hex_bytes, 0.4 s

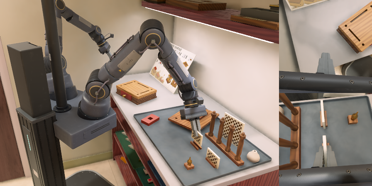R 267 631 923, 19 85 -48, -93 0 -36, 6. L -185 520 1666, 50 86 2, -4 4 -100, 0. Base. Camera 707, 0 42 91, 100 -1 0

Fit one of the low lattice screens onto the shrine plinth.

8308027AD800800800FFF800800800800800800FFF800800800
